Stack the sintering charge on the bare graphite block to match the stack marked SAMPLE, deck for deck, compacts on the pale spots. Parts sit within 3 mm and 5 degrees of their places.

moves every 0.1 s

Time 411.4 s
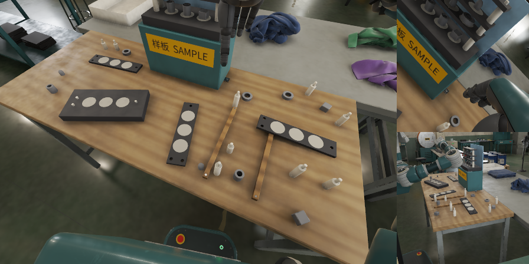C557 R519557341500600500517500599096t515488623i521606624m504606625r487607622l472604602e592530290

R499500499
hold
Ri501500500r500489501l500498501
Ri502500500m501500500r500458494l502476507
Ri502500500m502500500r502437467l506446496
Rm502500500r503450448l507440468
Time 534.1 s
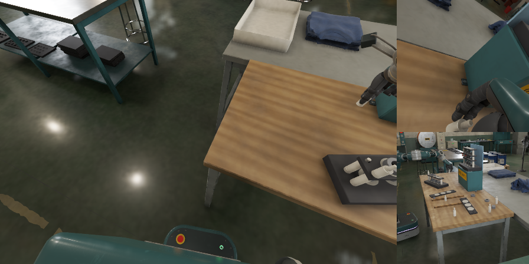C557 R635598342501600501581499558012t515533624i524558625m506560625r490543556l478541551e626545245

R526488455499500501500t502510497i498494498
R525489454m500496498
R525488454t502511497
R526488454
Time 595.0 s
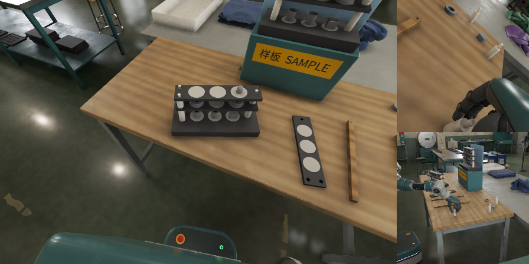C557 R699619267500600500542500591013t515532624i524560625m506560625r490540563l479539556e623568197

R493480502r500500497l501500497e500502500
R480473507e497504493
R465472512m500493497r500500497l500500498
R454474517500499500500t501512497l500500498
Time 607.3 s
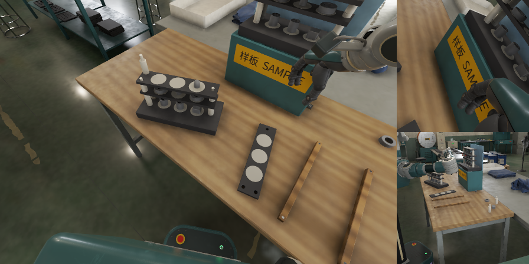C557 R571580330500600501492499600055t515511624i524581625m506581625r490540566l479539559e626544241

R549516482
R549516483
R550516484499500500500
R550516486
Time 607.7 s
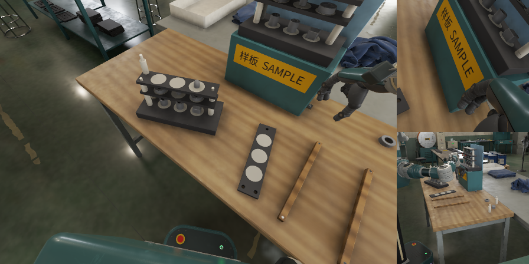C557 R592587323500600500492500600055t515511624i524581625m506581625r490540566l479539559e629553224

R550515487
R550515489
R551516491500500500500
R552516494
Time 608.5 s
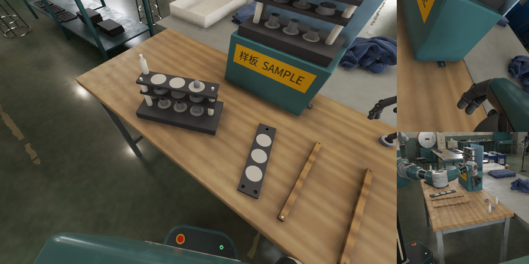C557 R636601319499600500492500600055t515511624i524581625m506581625r490540566l479539559e628557213

R551517505501499500500
R549519504
R545520504
R533518503
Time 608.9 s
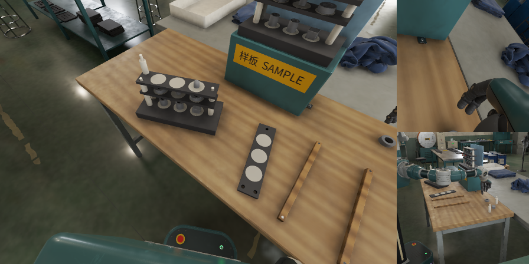C557 R657609321499600500491500600055t515511624i524581625m506581625r490540566l479539559e629556222

R519515501
R507509500
hold
R499499499
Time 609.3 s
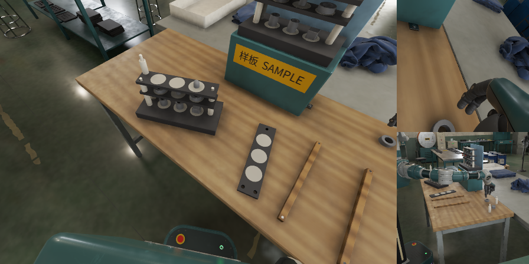C557 R663614322499600500491500600055t515511624i524581625m506581625r490540566l479539559e629557225

hold
R498501499
R498512498
R497523498499501499500
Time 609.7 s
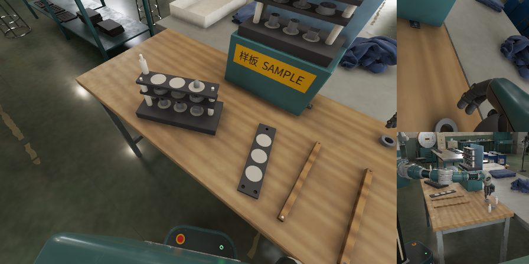C557 R663617322500600500491500600055t515511624i524581625m506581625r490540566l479539559e629557225

R498526498
R498521499
R499511498
R498503499
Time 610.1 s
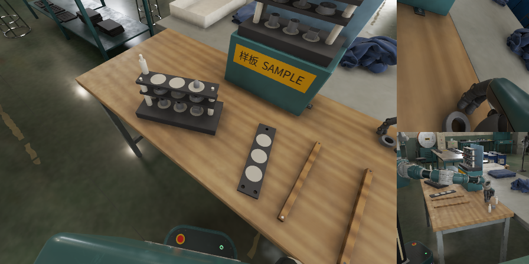C557 R663625321500600499492501600055t515511624i524581625m506581625r490540566l479539559e629558226

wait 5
R498498500
hold
R498498499
hold
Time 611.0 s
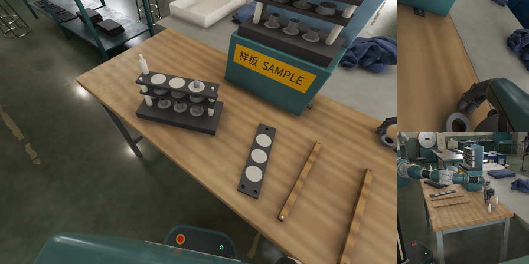C557 R662625321500600500492500600055t515511624i524581625m506581625r490540566l479539559e629559226

hold
Rt500505500i500495500m500495500
hold
Rt500505500i500495500m500495500
Rt500504500i500495500m500495500
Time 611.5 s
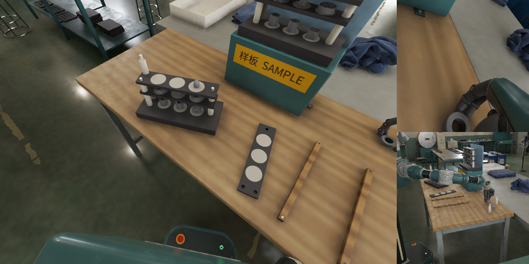C557 R662625321500600500492500600046t515516625i524577625m506577625r490540566l479539559e629558226

Rt500504500i500495500m500495500
Rt500504500i500495500m500495500
Rt500504500i500495500m500495500
Rt501500500i500499500m500498500
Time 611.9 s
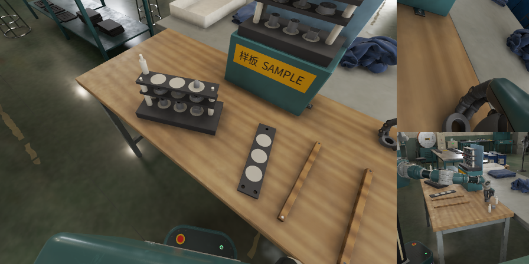C557 R663625321500600500492500600037t515519625i524571626m506571625r490540566l479539559e629558226

Rt501508498i500497499m500498499r500500499
Rt501517496i499493498m500494497r500500497l500500497
Rt501523495i499490498m500491497
Rt501521495r500500497
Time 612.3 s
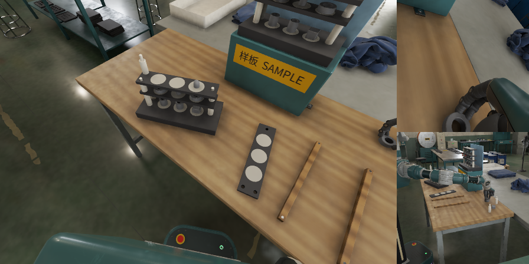C557 R662625321500600500492500600035t515522624i524571625m506571625r490540564l479540557e629558226

R498493500t501517496r500500497l501501498
R497484500t501514497i499491498m499493498r500500497l501501498
R488476500r500500497l501501498
R473471499r500500497l500500498
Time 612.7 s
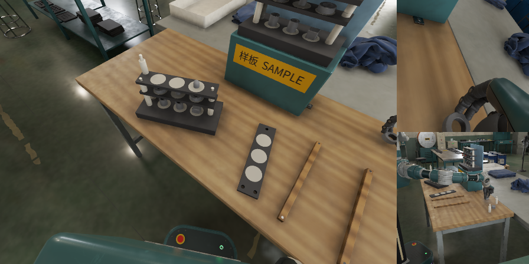C557 R661620322500600500492500600035t515522624i524571625m506571625r491540560l479541555e628558224

R459471499500499500500t501516497i499490498m500492498l500500498
R451474500500498500500t502519496m500491498r499501498l500500498
R447479501500498500500t502521495i498488497m500490497l500501498
R445482501500498500500r500501499
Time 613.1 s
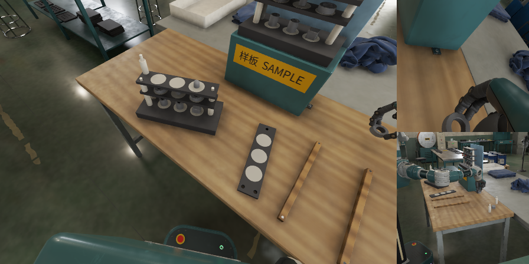C557 R639608322501600500490500599034t515522624i524571625m506570625r490541557l479541552e628557217

R444485501500498500500r500501499l500501499
R444486500500497500500r500501499
R444486501500497500500
R444486502500497500500
